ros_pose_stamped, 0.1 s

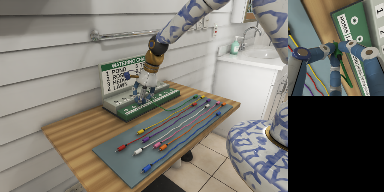R 542 256 99, 23 20 -95, 75 -66 5, 8, tips 0 -10 146, 12 6 147, -12 5 146. Base. Camera -53 631 446, 76 -50 -42, -56 -83 -1
pose: {position: {x: 0.5419, y: 0.2559, z: 0.0991}, orientation: {x: -0.898, y: -0.413, z: -0.148, w: 0.042}}
gripper: {position: 0.0084}
thumb: {thumb_x: 0.0000, thumb_y: -0.0102, thumb_z: 0.1458}
index: {index_x: 0.0118, index_y: 0.0058, index_z: 0.1466}
middle: {middle_x: -0.0121, middle_y: 0.0055, middle_z: 0.1464}
base: {forward: 0.0000, left: 0.0000, turn_left: 0.000}

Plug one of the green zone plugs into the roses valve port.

pose: {position: {x: 0.5451, y: 0.2712, z: 0.0967}, orientation: {x: -0.888, y: -0.440, z: -0.114, w: -0.069}}
gripper: {position: 0.0000}
thumb: {thumb_x: 0.0000, thumb_y: -0.0016, thumb_z: 0.1415}
index: {index_x: -0.0032, index_y: -0.0002, index_z: 0.1386}
middle: {middle_x: 0.0028, middle_y: -0.0008, middle_z: 0.1384}
base: {forward: -0.0001, left: -0.0001, turn_left: 0.000}
